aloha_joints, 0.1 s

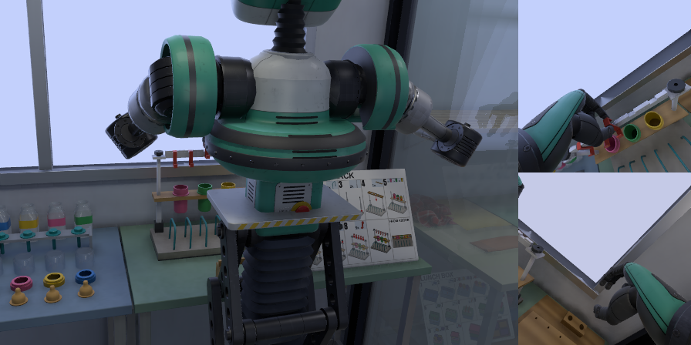R joints -4 63 3 117 48 -42 19, 510 -335 356, 40 7 -91, 90 16 41, 38, tips 15 20 124, 24 73 126, 7 73 125, -9 40 66, -21 39 60. L joints 55 17 -54 86 26 -83 50, 571 25 312, -1 -3 -100, -100 0 1, 4, tips 16 -32 124, 16 -58 126, 7 -44 65, -10 -42 57, -22 -41 52. Torso joints 439. Base. Camera -945 391 724, 89 -33 -31, -32 -94 6
[0.958, 0.293, -0.945, 1.495, 0.449, -1.444, 0.872, 0.04, 0.016, -0.032, 0.124, 0.016, -0.058, 0.126, 0.007, -0.044, 0.065, -0.010, -0.042, 0.057, -0.022, -0.041, 0.052, -0.066, 1.096, 0.053, 2.040, 0.844, -0.728, 0.328, 0.40, 0.015, 0.020, 0.124, 0.024, 0.073, 0.126, 0.007, 0.073, 0.125, -0.009, 0.040, 0.066, -0.021, 0.039, 0.060, 0.439, 0.000, 0.000, 0.000]

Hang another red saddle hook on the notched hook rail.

[0.951, 0.292, -0.948, 1.486, 0.443, -1.430, 0.872, 0.00, 0.017, -0.040, 0.122, 0.017, -0.049, 0.123, 0.006, -0.044, 0.065, -0.010, -0.043, 0.057, -0.021, -0.041, 0.052, -0.067, 1.096, 0.054, 2.040, 0.843, -0.728, 0.328, 0.40, 0.015, 0.020, 0.124, 0.024, 0.073, 0.126, 0.007, 0.074, 0.125, -0.010, 0.040, 0.066, -0.021, 0.039, 0.060, 0.439, 0.000, 0.000, 0.000]
